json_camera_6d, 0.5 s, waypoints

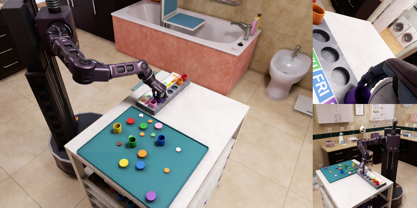R 18 -32 1176, -1 76 65, 98 15 -16, 28, tips 13 15 105, 21 56 105, 5 56 105, -9 35 47, -18 35 43. Base. Camera 823, 1 -74 -67
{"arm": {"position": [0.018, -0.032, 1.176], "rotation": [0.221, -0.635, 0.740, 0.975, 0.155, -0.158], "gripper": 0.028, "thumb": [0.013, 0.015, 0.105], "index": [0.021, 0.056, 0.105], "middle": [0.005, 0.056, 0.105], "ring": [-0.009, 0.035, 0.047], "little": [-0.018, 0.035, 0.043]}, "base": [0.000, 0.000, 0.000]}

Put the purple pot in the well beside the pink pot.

{"arm": {"position": [0.015, -0.044, 1.156], "rotation": [0.221, -0.635, 0.740, 0.975, 0.155, -0.158], "gripper": 0.059, "thumb": [0.012, 0.002, 0.105], "index": [0.020, 0.074, 0.105], "middle": [0.005, 0.074, 0.105], "ring": [-0.009, 0.035, 0.050], "little": [-0.018, 0.034, 0.046]}, "base": [0.000, 0.000, 0.000]}
